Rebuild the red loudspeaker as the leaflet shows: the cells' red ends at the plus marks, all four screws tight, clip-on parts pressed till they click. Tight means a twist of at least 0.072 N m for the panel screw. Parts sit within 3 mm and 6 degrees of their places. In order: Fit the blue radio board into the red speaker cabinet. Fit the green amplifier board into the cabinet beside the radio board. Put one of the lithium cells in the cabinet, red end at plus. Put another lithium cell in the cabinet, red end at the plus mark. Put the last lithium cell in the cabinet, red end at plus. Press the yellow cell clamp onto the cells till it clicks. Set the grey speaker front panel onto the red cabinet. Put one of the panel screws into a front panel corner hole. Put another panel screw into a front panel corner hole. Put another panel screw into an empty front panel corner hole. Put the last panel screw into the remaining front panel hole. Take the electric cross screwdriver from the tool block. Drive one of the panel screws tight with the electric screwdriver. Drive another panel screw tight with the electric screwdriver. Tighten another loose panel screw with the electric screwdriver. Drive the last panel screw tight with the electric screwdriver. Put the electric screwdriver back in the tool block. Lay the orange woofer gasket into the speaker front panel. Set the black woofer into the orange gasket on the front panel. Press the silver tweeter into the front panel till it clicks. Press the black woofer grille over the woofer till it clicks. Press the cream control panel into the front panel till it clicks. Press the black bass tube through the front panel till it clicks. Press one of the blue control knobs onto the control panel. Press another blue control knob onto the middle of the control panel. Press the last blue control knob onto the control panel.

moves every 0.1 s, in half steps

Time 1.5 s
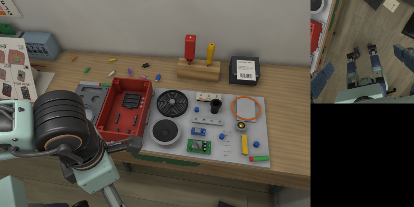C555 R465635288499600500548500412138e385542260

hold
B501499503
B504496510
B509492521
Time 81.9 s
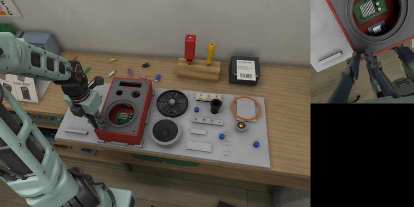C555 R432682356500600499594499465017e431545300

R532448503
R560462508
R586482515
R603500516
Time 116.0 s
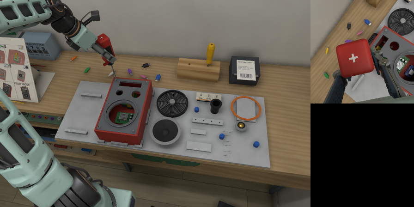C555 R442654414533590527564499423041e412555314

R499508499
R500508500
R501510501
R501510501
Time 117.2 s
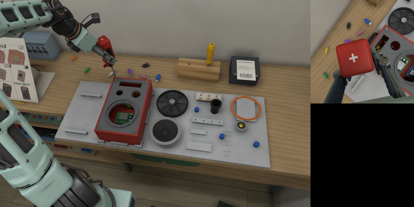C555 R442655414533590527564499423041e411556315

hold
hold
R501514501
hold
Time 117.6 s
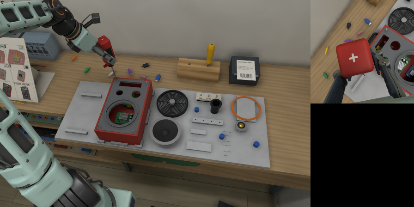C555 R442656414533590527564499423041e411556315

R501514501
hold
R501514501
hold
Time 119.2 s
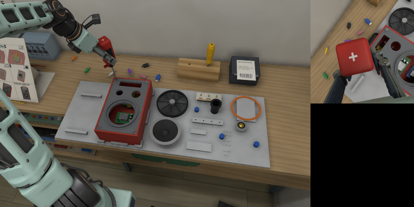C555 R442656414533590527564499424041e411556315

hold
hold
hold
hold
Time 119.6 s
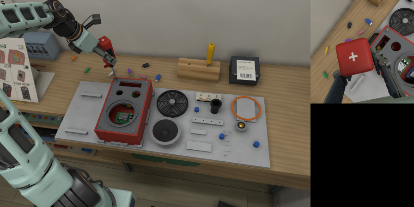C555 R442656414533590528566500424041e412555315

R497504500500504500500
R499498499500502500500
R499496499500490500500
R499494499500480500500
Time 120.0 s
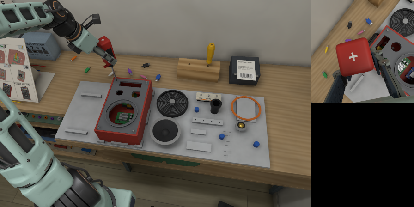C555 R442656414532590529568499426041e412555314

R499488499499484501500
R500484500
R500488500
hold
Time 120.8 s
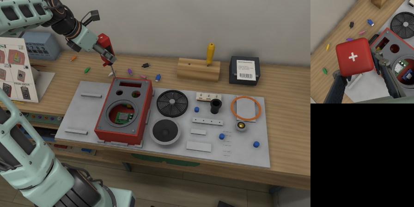C555 R442653413531590530571499429041e415553311

R490468456500532500500
R489478443500544500500
R487488437500548500500
R487494434500550500500e471504480
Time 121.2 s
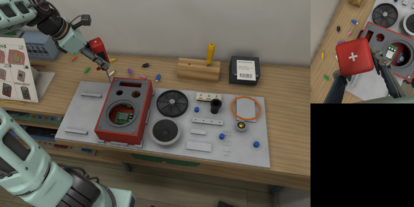C555 R440647400539590519543500410041e412551305

R488498433497550500500e470508484
R485500433497550500500
R487500434499550499500
R488502433499550499500
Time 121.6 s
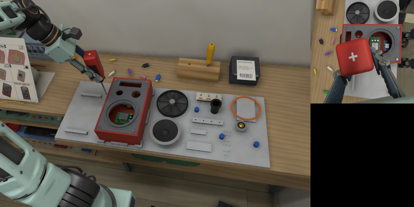C555 R437647385543590503507500400041e407552301

R488502433499550501500
R487502434499550501500
R487504434497550500500
R487506434499550499500
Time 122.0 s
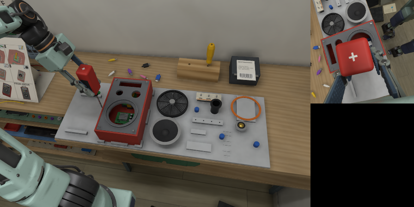C555 R434648371541590487469500405041e405553298

R487506437499548499500
R488508436499548501500
R488514444499544501500
R491516457499532501500
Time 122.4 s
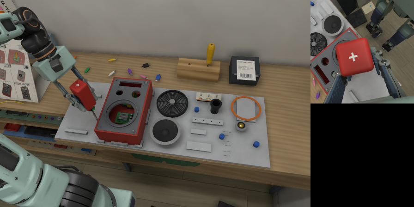C555 R432651358534590474439500421041e404552296

R496510477499518499500
hold
hold
hold
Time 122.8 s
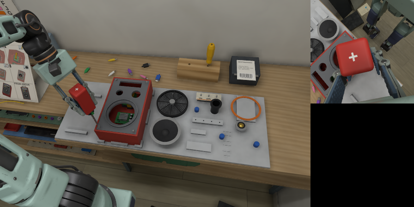C555 R431651356533590471435500424041e403553296

R500506500
R499512501499500499500
R499512501
R499510501
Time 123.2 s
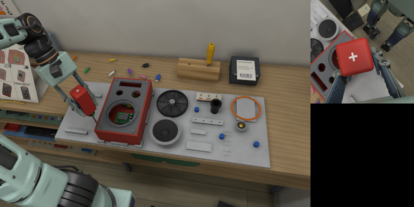C555 R431654356534589471435500424041e401554297

R501508499
R501510499
R501510499
R501512499
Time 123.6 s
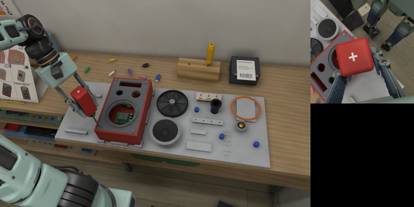C555 R432655356534590471435500424041e401554297

hold
hold
hold
R500512500
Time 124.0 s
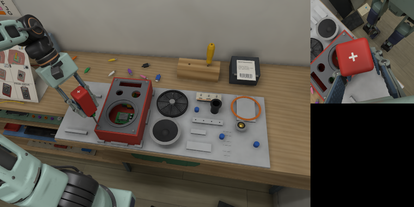C555 R432655356534590471435500424041e401554297

hold
R501514499
hold
hold
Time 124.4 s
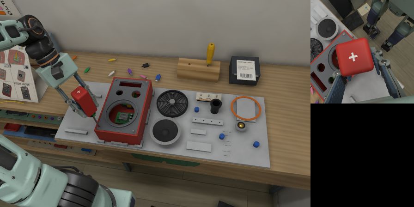C555 R432655356534590471435500424041e401554298

hold
hold
hold
R500514500
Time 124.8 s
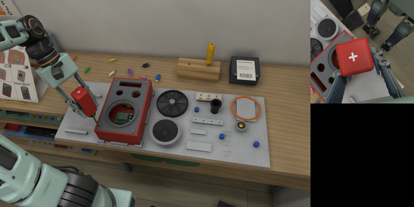C555 R432655356534590471435500424041e401554298

hold
hold
hold
hold
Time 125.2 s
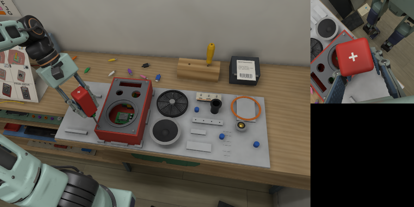C555 R432655356534589471435500424041e400555298

hold
hold
hold
hold
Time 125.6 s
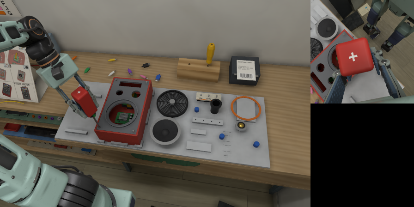C555 R432656356534589471435500424041e400555298

hold
hold
hold
hold
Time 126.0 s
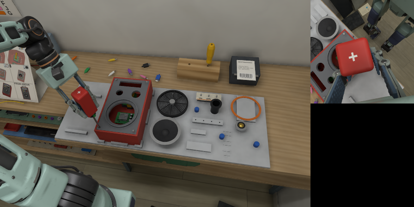C555 R432656356534589472436500423041e401554298

hold
hold
R500510500
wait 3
R501510499500504500500
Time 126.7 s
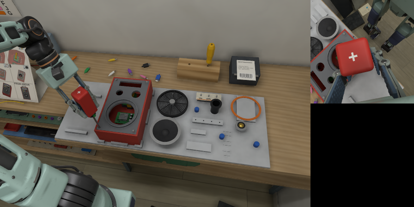C555 R432656356534589471436500423041e401554298

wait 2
R500504500500502500500
R497498500500500500500
R497496500500490500500
R497494500500480500500
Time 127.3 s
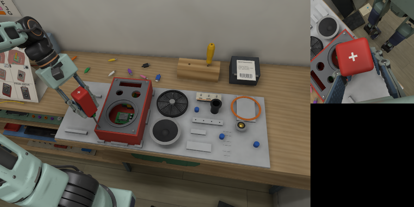C555 R431656356536589472439500421041e401554296

R500488500500484500500e508492485
R500484500e503494492
R500488500e503496497
hold
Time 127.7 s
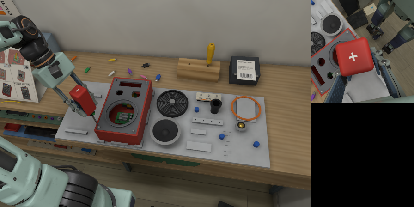C555 R431653356537589475445500417041e403552294

hold
R503476500
R510456499500504500500
R536458492499514501500
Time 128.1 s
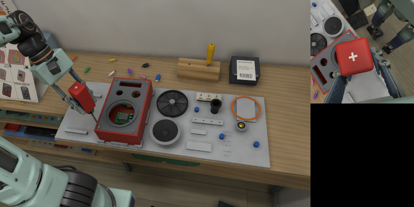C555 R432648356537589475444500417041e405551293

R563474487499524501500
R582490486500532500500
R589504482499536499500
R589512482499536499500
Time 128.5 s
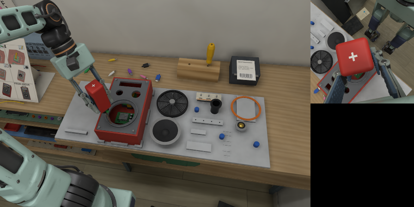C555 R449646353530589466426499432041e410550297

R586518485501534499500
R572524487501528499500
R546524491500518497500
R523514496500510497500
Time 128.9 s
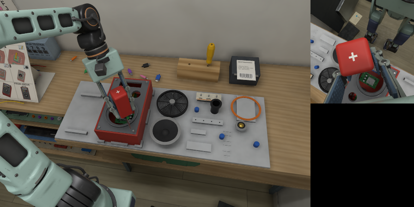C555 R463650350522589461414499448041e411552307

R506504500
hold
hold
hold
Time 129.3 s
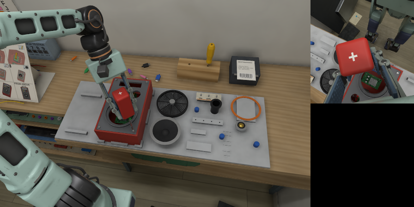C555 R465652350522589461413500451041e411553307

R500504500
R500510500499500499500
R499512501
R499510501
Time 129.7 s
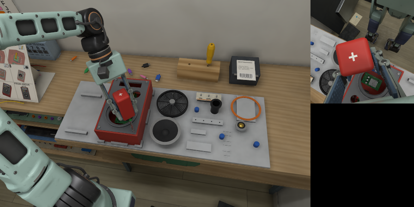C555 R465653350522589460413500451041e410554309

R501508499
R501508499
R501508499
R501510499
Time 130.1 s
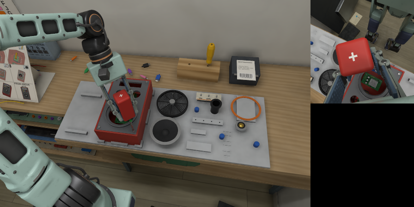C555 R465655350522589461413500451041e409554310

R501512499
hold
hold
hold
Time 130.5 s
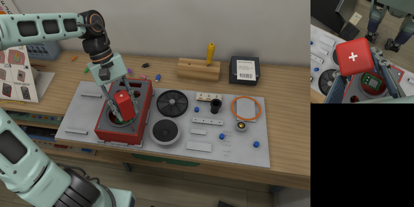C555 R465655350522589461413500451041e410554310

hold
R500512497
hold
hold
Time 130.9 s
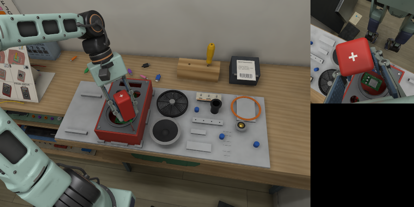C555 R465655350522589461413500451041e410554310

R500512500
hold
R500512497
R500512497
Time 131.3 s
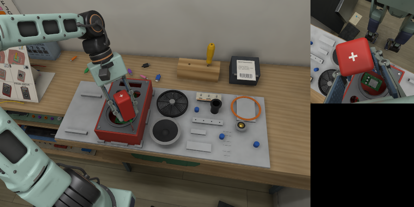C555 R465655350522589460413500451041e409554310

hold
hold
R500512500
hold
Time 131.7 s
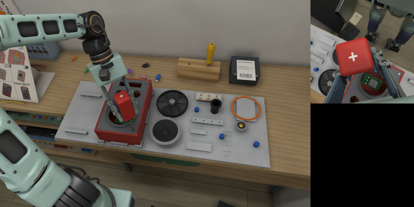C555 R465655350522589460413500451041e409554310

R500512497
R500512497
hold
hold
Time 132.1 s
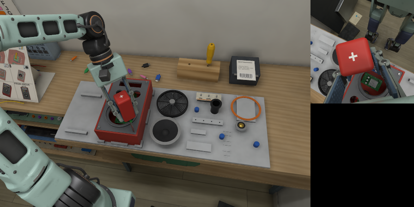C555 R465656350522589461413500451041e409554310

hold
hold
hold
hold
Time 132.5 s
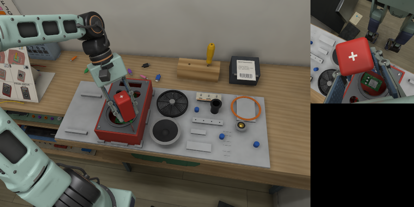C555 R465656350523589461413500450041e409554310

hold
hold
hold
hold
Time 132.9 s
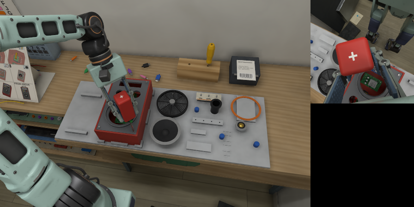C555 R465656350523589461414500449041e409554309

hold
hold
R500510500500504500500
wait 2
R500502500
R499496501500500500500
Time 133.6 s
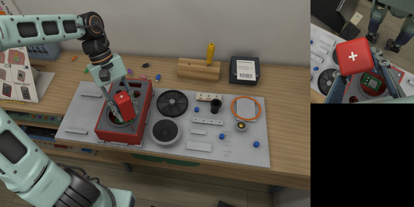C555 R465656350523589461414500449041e409554310

R499494501500488500500
R499492501500480500500
R500488500500484500500
R500486500500494500500
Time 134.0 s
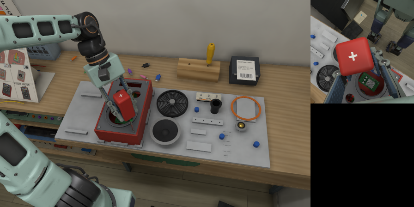C555 R465654350527589463420500440041e410552306

R500490500
R500494500
hold
hold
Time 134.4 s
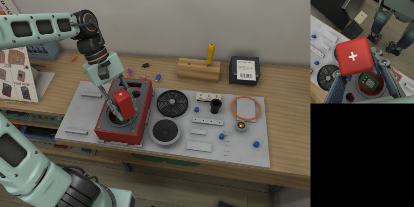C555 R465653350527589463420500440041e411552305

R501482510500494500500
R504466526500488500500
R509468546500480500500
R512482564500470500500
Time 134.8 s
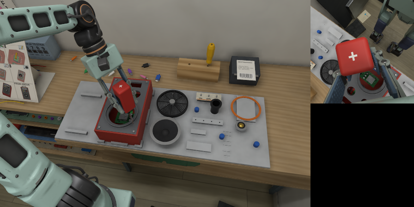C555 R465649354529589465424500435041e412552305

R514490576500466500500
R516494575501466499500
R516498575501464499500
R514500576501464499500
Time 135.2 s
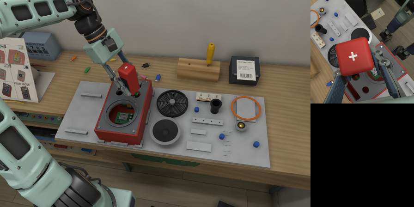C555 R469647372538589474445499416041e411555313

R514500576503464500500
R513502574501466501500
R514502573500466500500
R514504576501464499500
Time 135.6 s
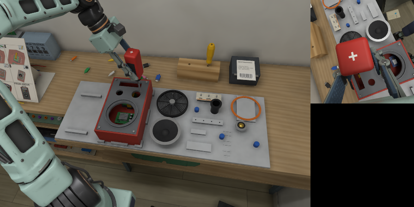C555 R472648389543589485469499405041e412559321

R514506576503464500500
R514508573503466500500
R511514563503470500500
R507516547503478500500
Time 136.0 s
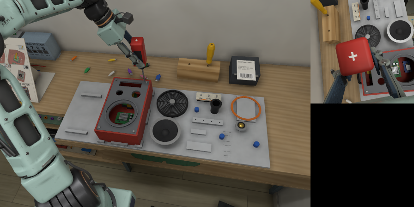C555 R474650403545589495492499400041e414562328

R504510523501488499500
R501502507
hold
hold
